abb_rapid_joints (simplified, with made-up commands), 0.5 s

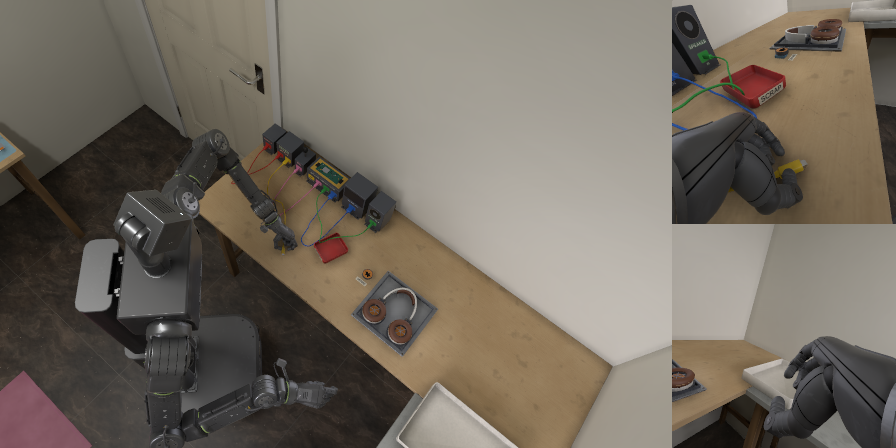R joints -17 28 1 130 -2 -42 58, 478 -269 204, 62 24 -75, 76 -42 50, 14, tips 14 20 91, 14 58 92, 5 37 62, -8 34 55, -18 33 50. L joints 37 73 -93 101 40 -3 69, 365 277 4, -15 -51 -85, -99 6 14, 9, tips 15 -24 90, 14 -55 91, 5 -36 62, -8 -34 55, -18 -33 50. Torso joints 819. Base. Camera 376 -511 1700, 10 46 -88, 99 -9 7
T_ROB_R: MoveAbsJ [-17.3,27.8,1.4,130.1,-2.4,-41.8,58.3], v10, fine, tool0;
T_ROB_R: g_MoveTo 14.5;
T_ROB_R: Set_thumb [13.8,20.4,90.5];
T_ROB_R: Set_index [14.0,58.3,91.6];
T_ROB_R: Set_middle [5.4,36.7,62.3];
T_ROB_R: Set_ring [-8.1,34.3,55.3];
T_ROB_R: Set_little [-18.3,32.6,50.1];
T_ROB_L: MoveAbsJ [37.5,72.8,-92.8,101.3,40.1,-3.2,68.6], v10, fine, tool0;
T_ROB_L: g_MoveTo 9.4;
T_ROB_L: Set_thumb [14.6,-23.9,90.2];
T_ROB_L: Set_index [14.5,-55.4,91.1];
T_ROB_L: Set_middle [5.1,-36.4,62.1];
T_ROB_L: Set_ring [-8.2,-33.7,55.5];
T_ROB_L: Set_little [-18.1,-32.7,50.3];
Set_torso [819.2];
Set_base [0.0,0.0,0.0];

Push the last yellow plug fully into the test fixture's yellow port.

T_ROB_R: g_MoveTo 14.6;
T_ROB_R: Set_thumb [13.9,19.6,91.1];
T_ROB_R: Set_index [13.8,58.2,91.6];
T_ROB_R: Set_middle [5.4,36.9,62.0];
T_ROB_R: Set_ring [-8.1,34.4,54.4];
T_ROB_R: Set_little [-18.1,32.9,49.4];
T_ROB_L: MoveAbsJ [36.5,72.1,-92.1,100.4,39.8,-3.0,68.6], v10, fine, tool0;
T_ROB_L: g_MoveTo 9.6;
T_ROB_L: Set_thumb [14.6,-23.7,90.3];
T_ROB_L: Set_index [14.3,-55.5,91.1];
T_ROB_L: Set_middle [5.0,-36.5,61.7];
T_ROB_L: Set_ring [-8.2,-33.8,54.7];
T_ROB_L: Set_little [-17.9,-32.7,50.3];
Set_base [-0.1,0.0,0.0];
